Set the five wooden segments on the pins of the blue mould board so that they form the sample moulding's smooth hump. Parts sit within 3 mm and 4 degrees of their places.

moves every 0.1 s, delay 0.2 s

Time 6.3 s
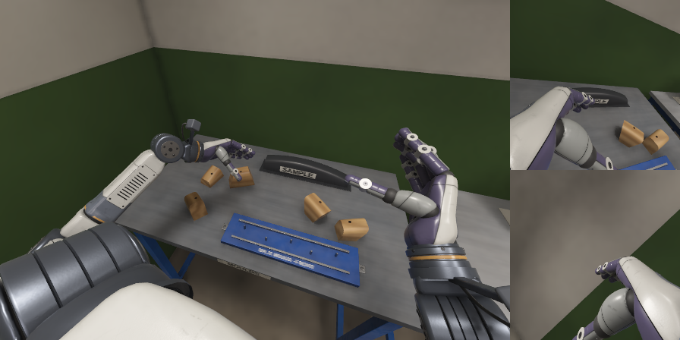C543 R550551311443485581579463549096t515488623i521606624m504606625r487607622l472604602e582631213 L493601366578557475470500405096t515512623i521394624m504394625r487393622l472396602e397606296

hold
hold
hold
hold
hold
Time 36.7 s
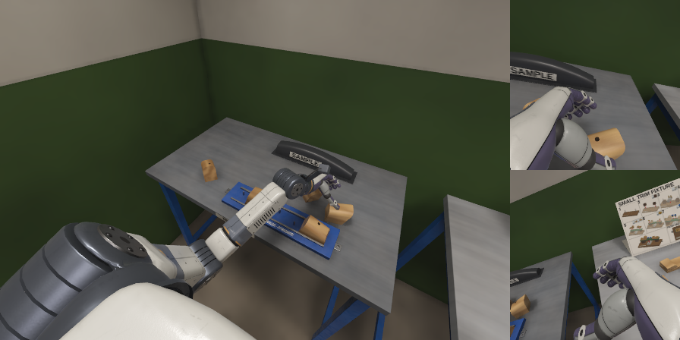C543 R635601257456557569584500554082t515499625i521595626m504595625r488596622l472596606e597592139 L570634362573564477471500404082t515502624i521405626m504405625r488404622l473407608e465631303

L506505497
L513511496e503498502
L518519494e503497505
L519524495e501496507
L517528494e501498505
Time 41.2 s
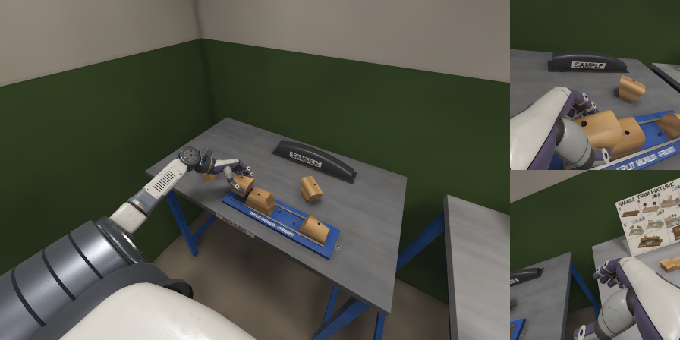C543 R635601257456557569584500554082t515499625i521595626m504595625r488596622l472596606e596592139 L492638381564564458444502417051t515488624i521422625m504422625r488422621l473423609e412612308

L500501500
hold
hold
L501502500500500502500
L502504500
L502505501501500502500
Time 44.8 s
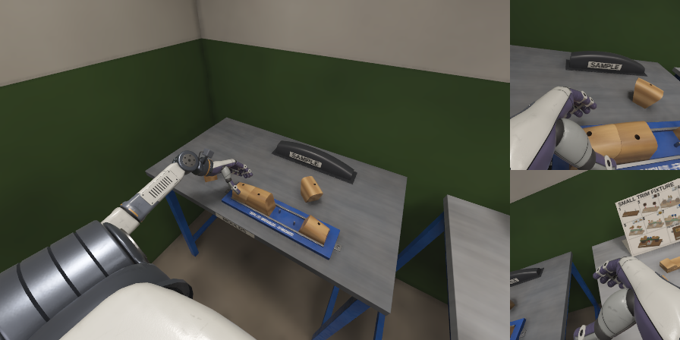C543 R635601257456557569584500554082t515499625i521595626m504595625r488596622l472596606e596592139 L489638383568567471461500408082t515502625i521405626m504405625r488404622l472403606e408612304

L488494506500479500500
L488495506500479500500
L488496507500480501500
L488496507500480501500
L488497507500479501500
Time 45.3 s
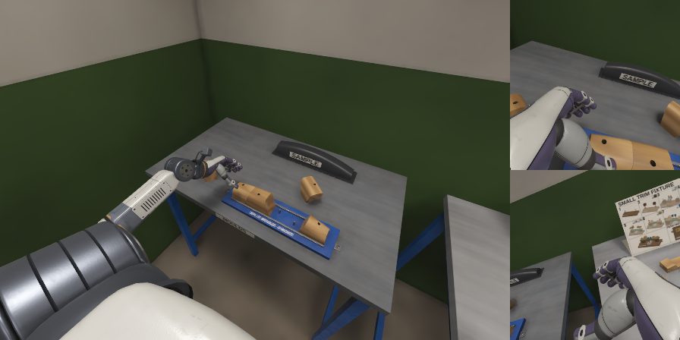C543 R635601257456557569584500554082t515499625i521595626m504595625r488596622l472596606e596592139 L483634388574567497496500400082t515502625i521405626m504405625r488404622l472403606e403612295

L488498507500479500500
L489498508500479500500
L489498507500479500500
L489499507500479501500
L489499507500479501500
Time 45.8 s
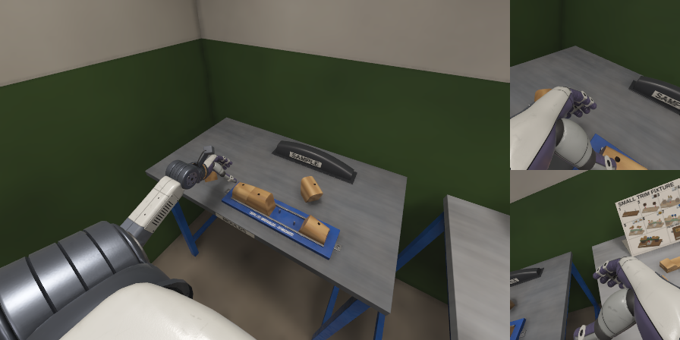C543 R635601257456557569584500554082t515499625i521595626m504595625r488596622l472596606e596592139 L477633392570568523531500405082t515502625i521405626m504405625r488404622l472403606e411622288

L490500508500479501500
L490500508499479501500
L491500508499480501500
L491500508500480500500
L490501508500479500500e532509504
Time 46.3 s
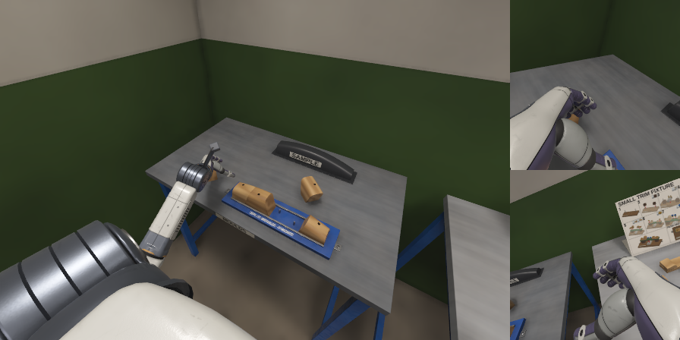C543 R635601257456557569584500554082t515499625i521595626m504595625r488596622l472596606e596592139 L471632397557569546563500422082t515502625i521405626m504405625r488404622l472403606e427631284

L490501508500479501500
L490500508499479501500
L491501508499479501500
L491501508499479500500
L491502508499480500500e519498515
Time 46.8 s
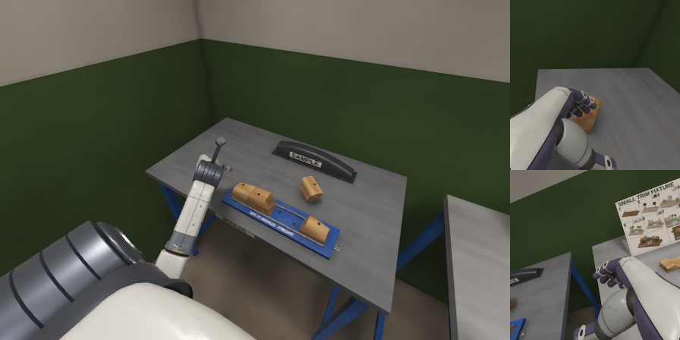C543 R635601257456557569584500554082t515499625i521595626m504595625r488596622l472596606e597592139 L465632402535569563588500452082t515502625i521405626m504405625r488404622l472403606e447636288

L490501509500479500500e509495519
L489500510500479501500e510494521
L490501509500479500500
L491501509499480500500
L491502509499480500500
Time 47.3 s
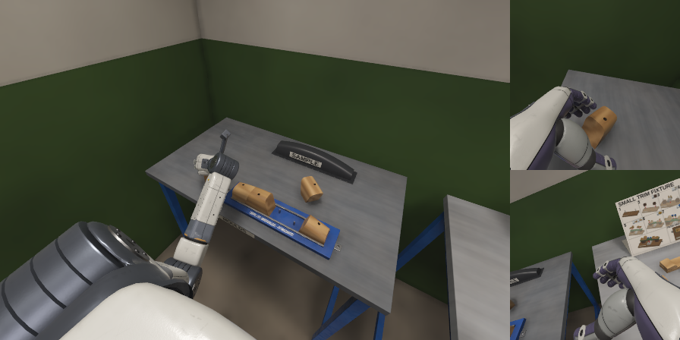C543 R635601257456557569584500554082t515499625i521595626m504595625r488596622l472596606e597592139 L459633406513569571598500482082t515502625i521405626m504405625r488404622l472403606e453635294

L490502510499479500500
L490502510500480500500
L491502509499482500500
L493502507499485500500
L495501505500488500500
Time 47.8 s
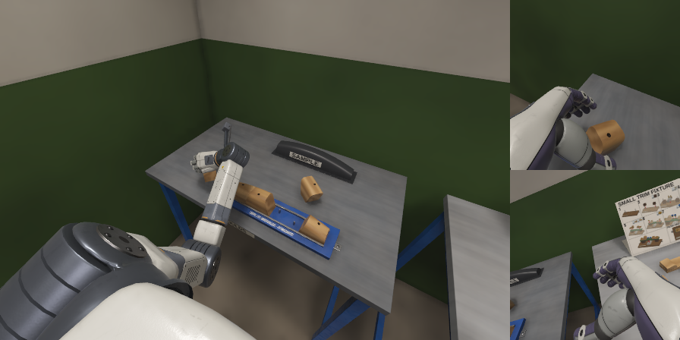C543 R635601257456557569584500554082t515499625i521595626m504595625r488596622l472596606e597592139 L453634411486570570598500519082t515502625i521405626m504405625r488404622l472403606e466629306

L496501504500491500500
L497500503500494500500
L498500502500497500500
L499500500
hold
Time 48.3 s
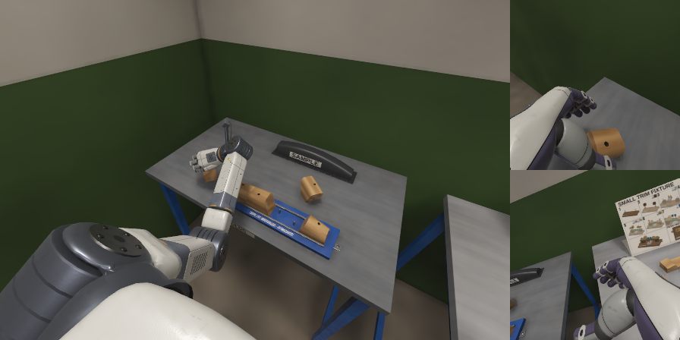C543 R635601257456557569584500554082t515499625i521595626m504595625r488596622l472596606e596592139 L451634413477570567594500533082t515502625i521405626m504405625r488404622l472403606e470625312

hold
L498509505
L496518511
L494528517499500500500
L495531518t500495500i500504500m500506500r500505500l500505502
L496530515t500489500i500511500m500512500r500511500l500511503
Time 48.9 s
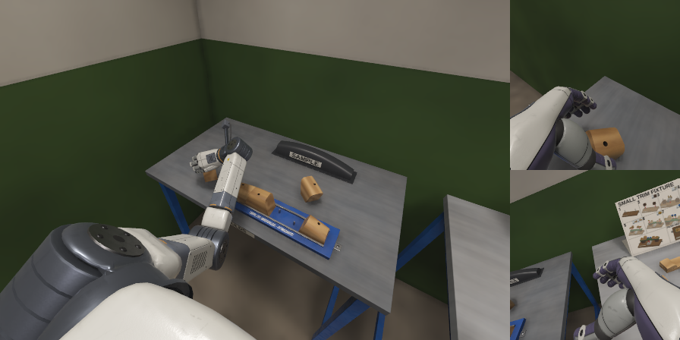C543 R634601257456557569584500554082t515499625i521595626m504595625r488596622l472596606e596592139 L450637415476570567594500533082t515502625i521405626m504405625r488404622l472403606e469625313

L497525509t500489500m500512500r500511500
L498518504t500490500i500510500m500512500r500511500l500507501
L499514501t500490500i500509500m500505500r500505500l500505500
L500508500t500497500i500504500m500501500r500505500l500505500
Lt500496499i500502499m500502499r500506500l500506500
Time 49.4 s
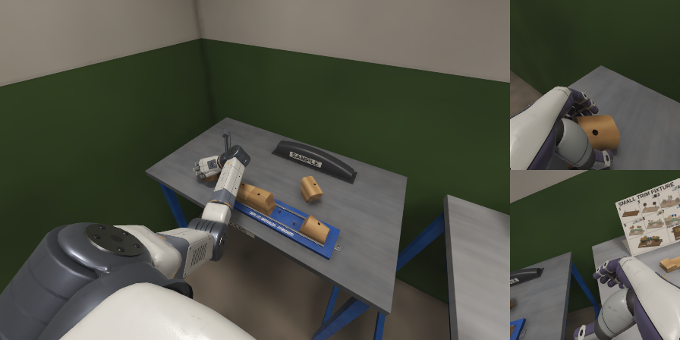C543 R635601257456557569584500554082t515499625i521595626m504595625r488596622l472596606e596592139 L448651421476571567594500533058t515490625i521417626m504418626r488417622l473415609e469622316

Lt500480497i500510498m500507498
Lt502465492i500517497m500511498r500504499
Lt502461490i500519497m500511498r500505499
Lt502460489i500521496m500513498l500502500
Lt501463490i499520496
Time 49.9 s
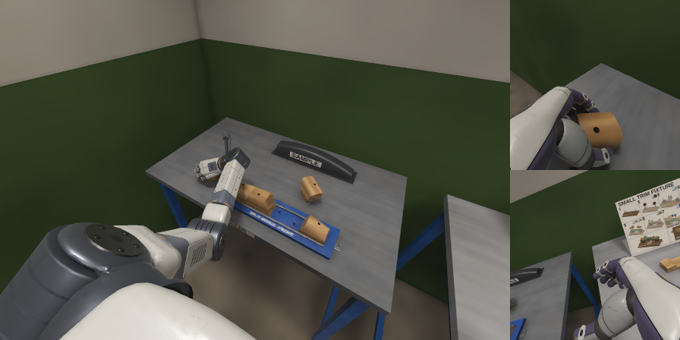C543 R635601257456557569584500554082t515499625i521595626m504595625r488596622l472596606e596592139 L448653421477571567594500533050t516487624i521421625m504421625r488421622l473421609e469623316

L500495500t500469493i499517497m500511498r500504499
L501486500t500475495i500513498m501509498e497499501
L504473499500503500500t499481497i500510499m501507499r500502500
L510462495500508500500t498486498i500508499m501506499l501501500
L518459491500514500500t498488499i500506500m500505500r500501500
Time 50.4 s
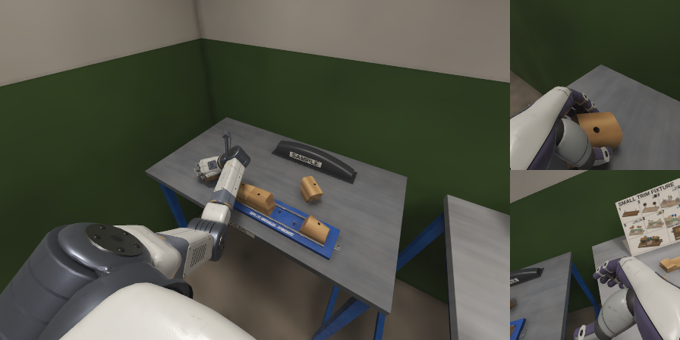C543 R634601257456557569584500554082t515499625i521595626m504595625r488596622l472596606e596592139 L448649421477571566594500533051t516487625i521421625m504422625r487422621l472422609e469623316

L523463488500518500500t498489499m500505499
L525471487500520500500t499483498i500508500m500506499
L526478486500521500500t500477496i500510498m500507498r501502500
L526482486501521500500t501476496l499500500
L526485485501521500500t501477496e487511482
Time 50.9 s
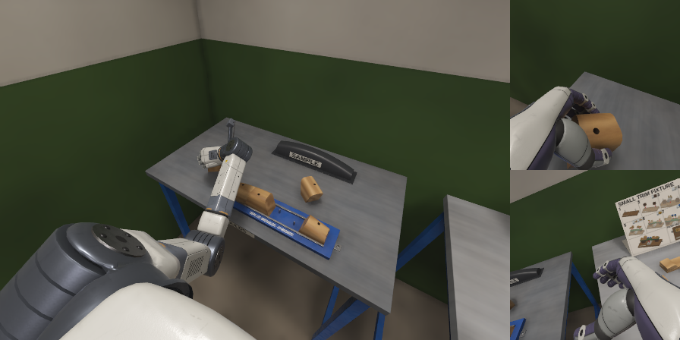C543 R634601257456557569584500554082t515499625i521595626m504595625r488596622l472596606e596592139 L459632416495571570600500506051t515488625i520422626m504422626r487421622l473422609e467627310

L526487484500521500500i500510499r500503499l500501500
L525488484500522500500
L525489484500521500500
L525491484500521500500
L526493483500521500500e484504488
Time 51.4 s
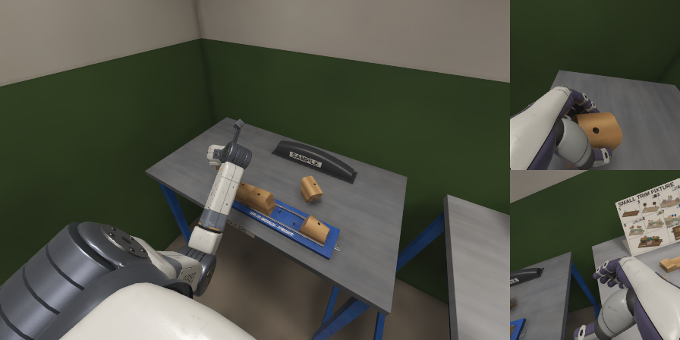C543 R635601257456557569584500554082t515499625i521595626m504595625r488596622l472596606e596592139 L473625408521571567595500470051t515487624i521422625m503422625r488421621l473422609e461632301

L525493483500522500500
L525494483500522500500
L525495482500521500500
L525496482500521499500
L525496481500521499500t500479497r500502500e481500496
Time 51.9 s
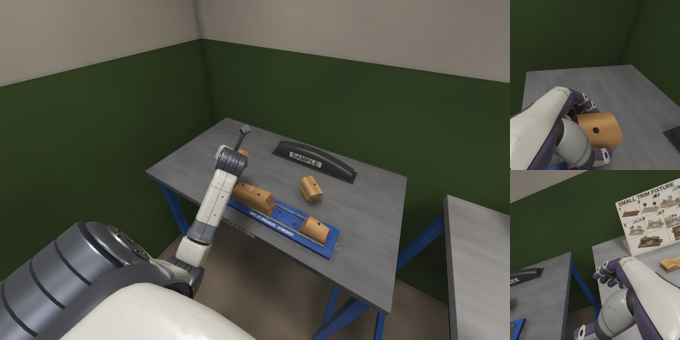C543 R635601257456557569584500554082t515499625i521595626m504595625r488596622l472596606e597592139 L486622399543571556579501438051t515487624i521422625m503422625r488421621l473422609e454634295

L525497481500522500500e479498498
L525498481500522500500
L524498481500521500500
L525499481499521500500
L525500480499521500500
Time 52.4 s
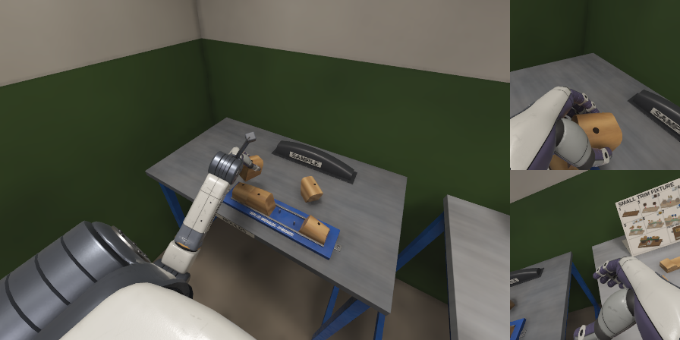C543 R635601257456557569584500554082t515499625i521595626m504595625r488596622l472596606e597592139 L501621388562571535548501413051t515487624i521422625m503422625r488421622l473422609e444634292

L525501480500522500500
L525503479500521500500
L525503479500521500500
L526504478500521500500e485493507
L525504479500521499500e486492509
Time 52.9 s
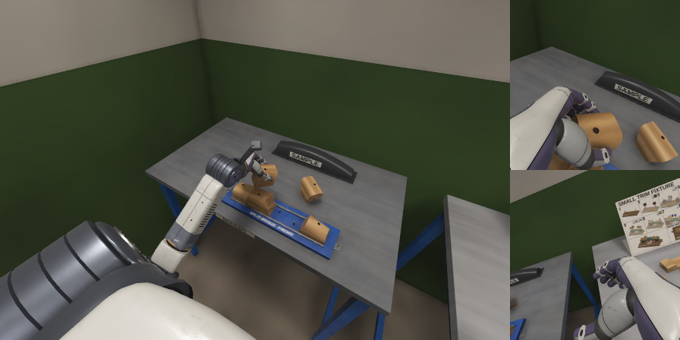C543 R635601257456557569584500554082t515499625i521595626m504595625r488596622l472596606e596592139 L512622378569571513518500402051t515487624i521422625m503422625r488421622l473422609e438633293

L525506478499522499500
L525508477499522500500
L525510476500521500500
L525512476500521500500
L525515477500520500500
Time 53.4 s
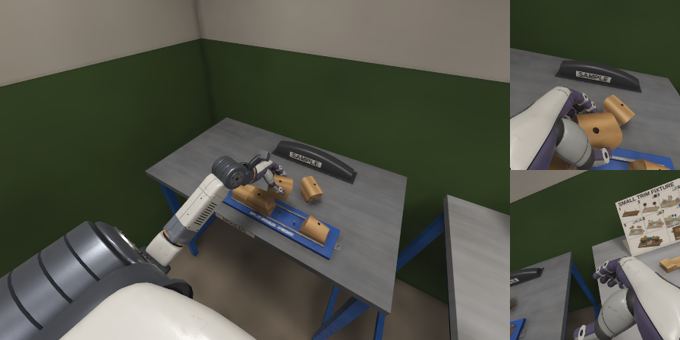C543 R635601257456557569584500554082t515499625i521595626m504595625r488596622l472596606e597592139 L525625366569571486481500402051t515487624i521422625m503422625r488421622l473422609e433629297

L524519477500520500500
L520522479500517500500
L515523483500513500500
L510522489500508500500
L505519494500504500500t499478497m501508499l500501500
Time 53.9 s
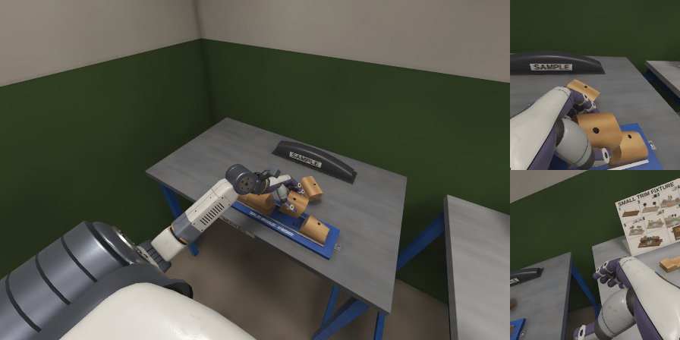C543 R634601257456557569584500554082t515499625i521595626m504595625r488596622l472596606e596592139 L537635353560571464449500414051t515487624i521422625m503422625r488421622l473422609e433628301

L502513497500502500500
L500506499
hold
Lt500479497m501507498
hold
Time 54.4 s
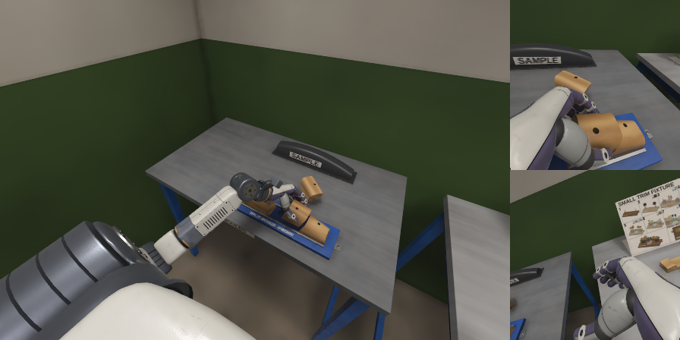C543 R635601257456557569584500554082t515499625i521595626m504595625r488596622l472596606e596592139 L538641351559571461445500416051t515488625i521422625m504422626r488421622l473422609e433628300

Lt500480497i500509499
L501502500
L501504500501499500500t500478497i500510499
L501506500
L501506500
L500506500
L500506500
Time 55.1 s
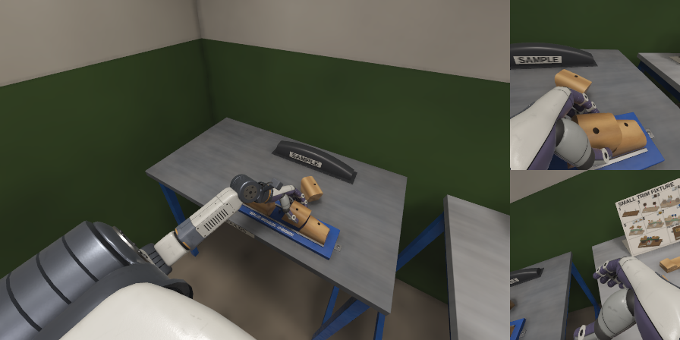C543 R635601257456557569584500554082t515499625i521595626m504595625r488596622l472596606e596592139 L538642351559571462446500416051t515488625i521422626m504422626r488421622l473422609e433629299

L500507500
L500508500
L500508500
L500507500t500479497
L500505500
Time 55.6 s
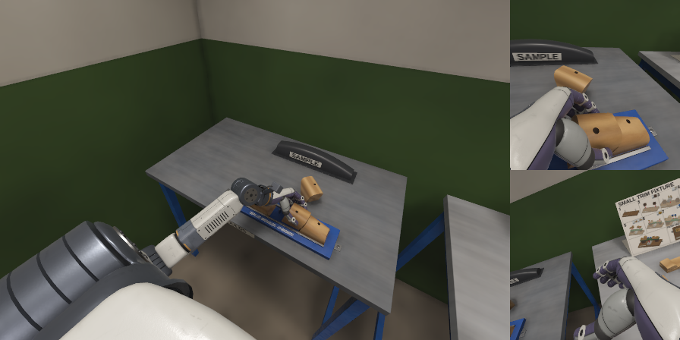C543 R635601257456557569584500554082t515499625i521595626m504595625r488596622l472596606e596592139 L539646352559571463446500416051t515488625i521422626m504422626r488421622l473422609e434629298

L500504500
hold
hold
hold
Lt500489499i500505499m500504499r500501500
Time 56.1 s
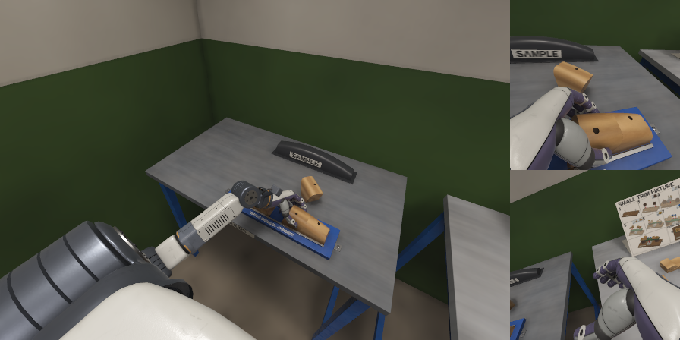C543 R635601257456557569584500554082t515499625i521595626m504595625r488596622l472596606e596592139 L539648352559571463446501416052t515488625i521422625m504422625r488421622l473422609e434630298

Lt499500500i500501500m500501500r500500501l499500500
Lt500502500i500498500m500498500r500498500l500498500
Lt500504500i500496500m500496500r500496500l500495500
Lt500506500i500491500m500491500r500492499l500489500
Li500493500m500493500
Lt500501500r500496500
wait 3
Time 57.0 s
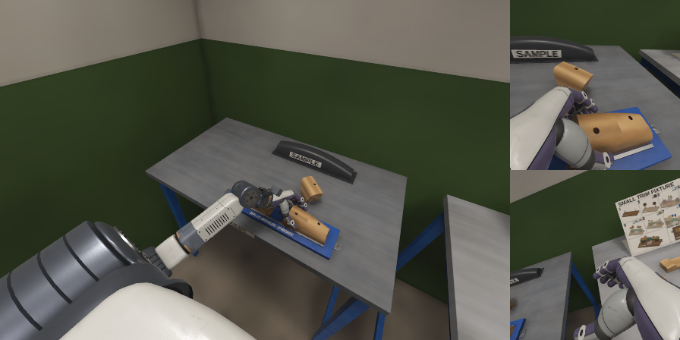C543 R635601257456557569584500554082t515499625i521595626m504595625r488596622l472596606e596592139 L539648352559572463446501416066t515494625i521413626m504413626r488413622l472410609e434630298

L500492500t500508500i500492500m500492500r500492500l500493497
L501483502500501501500
L504472508501505502500
L508469515502509503500
L512473523504513505500r500499500
L515481528504515506500
L516488531505517506500
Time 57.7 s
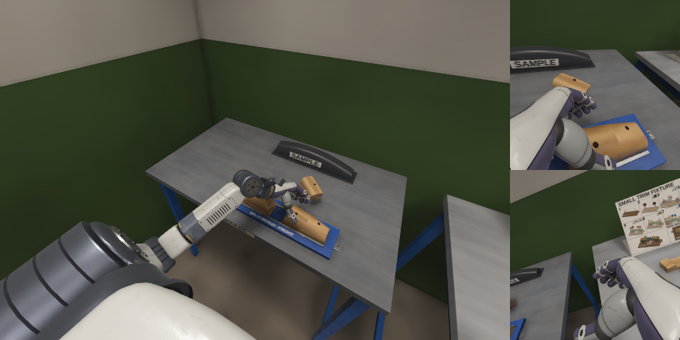C543 R635601257456557569584500554082t515499625i521595626m504595625r488596622l472596606e597592139 L541638355554574459440500420082t515502625i521405626m504405626r487405622l473406607e438625309

L516493530506517505500
L516496530506518505500
L516498529506517505500
L517500530507517505500
L516502529508517504500
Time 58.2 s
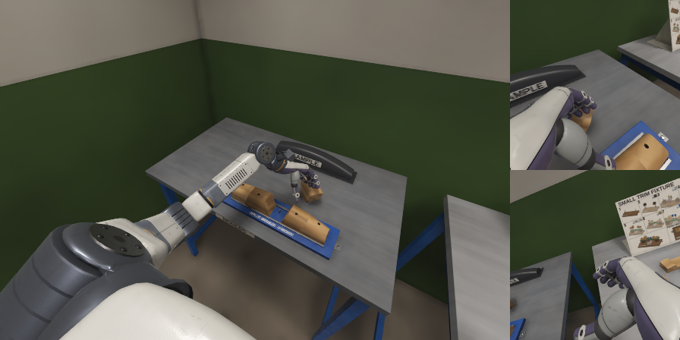C543 R635601257456557569584500554082t515499625i521595626m504595625r488596622l472596606e597592139 L548634370533582454419500442082t515502625i521405626m504405626r487404622l473406607e454613328

L515503527507516503500
L513504524506514503500
L511504519505511502500
L509502516505509502500
L505503511504506501500
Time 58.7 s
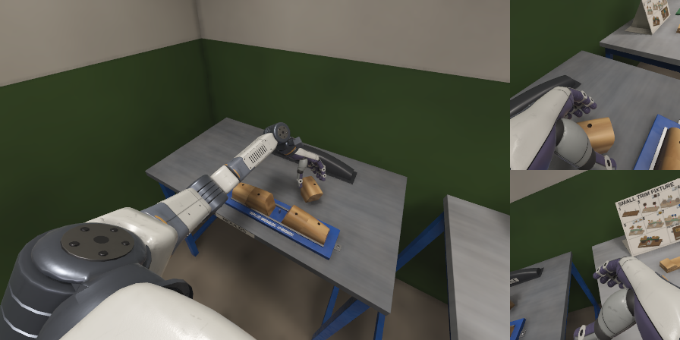C543 R634601257456557569584500554082t515499625i521595626m504595625r488596622l472596606e596592139 L554635383516588456406500466082t515502625i521405626m504405626r487404622l473406607e472600337

L504501508503505501500
L502502504
hold
hold
hold
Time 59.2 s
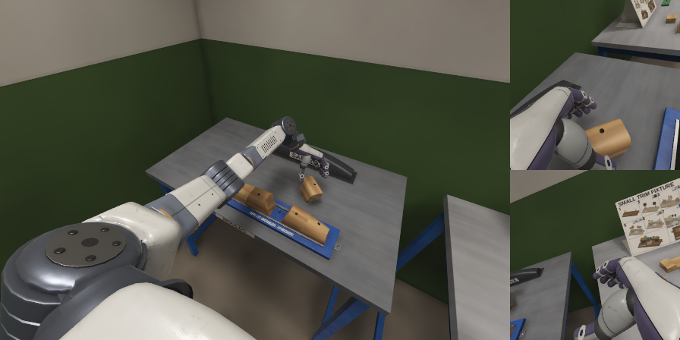C543 R635601257456557569584500554082t515499625i521595626m504595625r488596622l472596606e596592139 L557636387510591459403500474082t515502625i521405626m504405626r487404622l473406607e479594339

hold
L501506496
L502514492
L503521489
L503523489500499499500t500495500i500505500m500506500r500505500l500506502
L503522491t500489500i500511500m500512500r500511500l500513502
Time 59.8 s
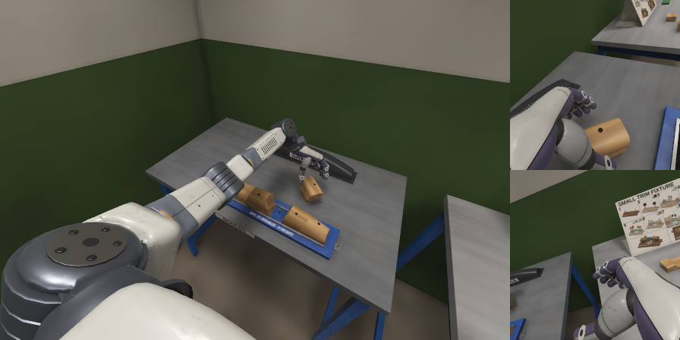C543 R635601257456557569584500554082t515499625i521595626m504595625r488596622l472596606e596592139 L557639386510591459403499474082t515502625i521405626m504405626r487404622l473406607e478596338

L502519494t500489500i500511500m500512500r500511500l499513501
L501514498t500490500i500511500m500512500r500512500
L500511500t500490500i500504500m500505500r500505500
Lt500498500i500505500m500504500r500505500l500497500
L500502500t500496499m500503499r500506500l500501500
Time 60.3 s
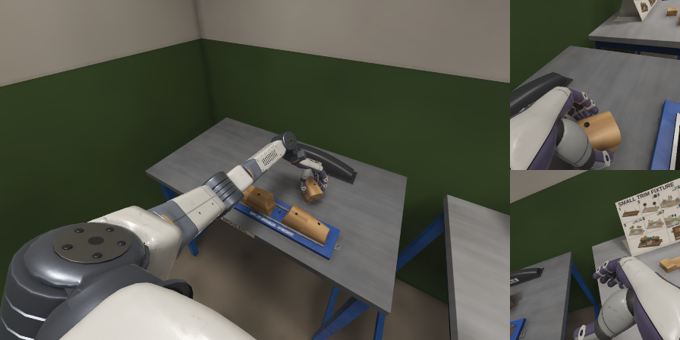C543 R635601257456557569584500554082t515499625i521595626m504595625r488596622l472596606e596592139 L558649382512591459404500473055t515489625i521419626m504420626r488419622l472420609e478601335

Lt501480497i500512498m500507498
Lt502464492i500518497m500510498r500504499l500502500
Lt502461490i500519496m500510498r500505499l500503500
Lt502461489i500521495m500513497
Lt502465491i500519496m500512497
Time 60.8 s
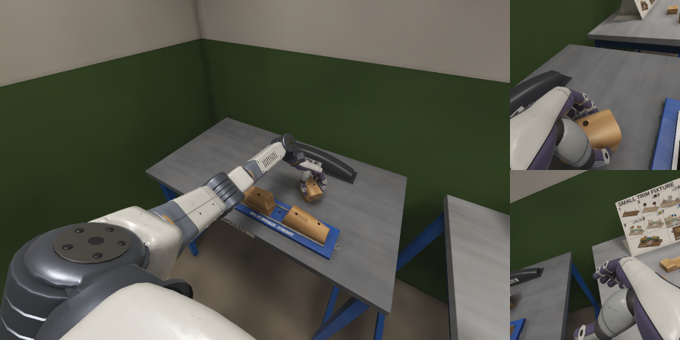C543 R635601257456557569584500554082t515499625i521595626m504595625r488596622l472596606e596592139 L558650382512591459404500473050t516487624i521422625m504422625r487422622l472421609e478601335

L499495500t501471494i500516497m500510498r501504499l500502500
L499486500t500477496i499513498m500508499r501503499
L494474497500496500500t499482497i500510499m500507499r500502500
L485464490500491500500t498487498i500507499m500505499r500501500
L475461483500486500500t498490499i500506499l501500500
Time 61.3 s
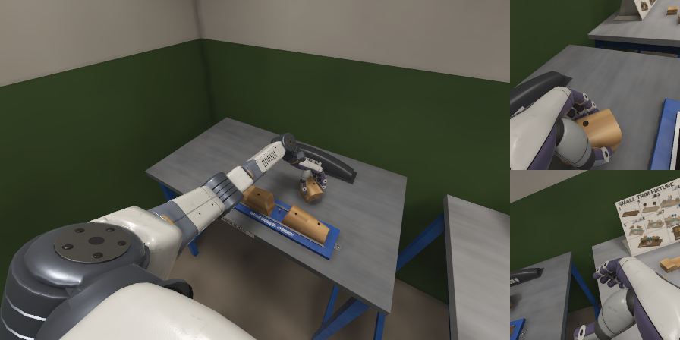C543 R634601257456557569584500554082t515499625i521595626m504595625r488596622l472596606e596592139 L558647382512591459404500473051t516488625i521422625m504422625r488422621l472423609e475602335

L468461478500482500500t498489499
L466466476500480500500t500482498i500508499m500506499
L466472475500479500500t501474496i500511499m500507499r500502500l500501500
L467480475500479500500t502472495i500512498m500508498
L466487474499479500500t501474495r500503499
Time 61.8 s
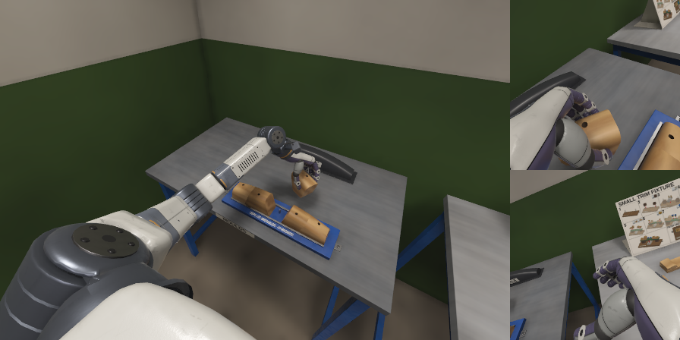C543 R635601257456557569584500554082t515499625i521595626m504595625r488596622l472596606e597592139 L546631375521591464413500450052t514489624i521423625m504422625r488422622l473423609e454610331

L467498475499480500500t501476496
L468510477499481500500t500478496i500512498
L475521482500485500500t500479497i500511499m501507499r500502500l499501500
L484526488500491500500i500510499
L492525494500496500500t500479497
